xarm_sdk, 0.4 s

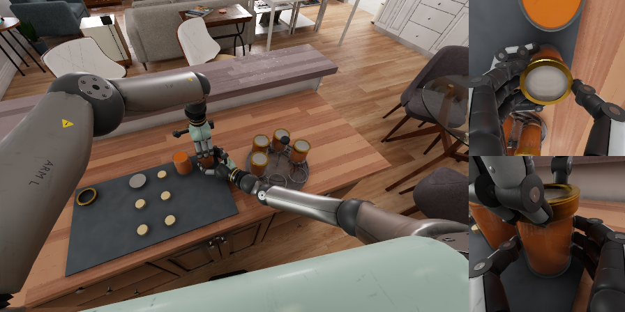R 636 7 53, 76 64 -13, 65 -76 0, 62, tips 0 -40 145, 23 40 146, 0 40 146, -23 40 146. L 643 13 118, 0 1 -100, 99 14 0, 65, tips 0 41 145, 23 -35 146, 0 -42 147, -23 -35 146. Base. Camera 128 -15 737, 58 -11 -80, -19 -98 0
right.set_servo_cartesian([635.9, 7.4, 52.6, -178.9, -82.3, 39.2])
right.set_gripper_position(421)
right.move_thumb(0.0, -40.4, 144.7)
right.move_index(23.0, 39.7, 146.5)
right.move_middle(0.0, 39.8, 146.4)
right.move_ring(-23.0, 39.9, 146.4)
left.set_servo_cartesian([642.8, 13.3, 117.9, -179.9, -0.4, 97.8])
left.set_gripper_position(440)
left.move_thumb(0.0, 41.4, 144.9)
left.move_index(23.0, -34.6, 146.2)
left.move_middle(0.0, -41.5, 146.5)
left.move_ring(-23.0, -35.0, 146.1)
base.move(0.0, 0.0, 0.0)

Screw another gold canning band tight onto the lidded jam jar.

right.set_servo_cartesian([636.3, 7.6, 52.5, -179.1, -82.3, 39.5])
right.set_gripper_position(320)
right.move_thumb(0.0, -10.3, 136.7)
right.move_index(23.0, 22.2, 143.7)
right.move_middle(0.0, 21.8, 143.5)
right.move_ring(-23.0, 21.6, 143.6)
left.set_servo_cartesian([642.9, 13.1, 115.7, -180.0, -0.1, 43.6])
left.set_gripper_position(342)
left.move_thumb(0.0, 12.0, 137.9)
left.move_index(23.0, -21.0, 143.2)
left.move_middle(0.0, -19.8, 143.5)
left.move_ring(-23.0, -19.8, 143.2)
base.move(0.1, 0.1, 0.0)
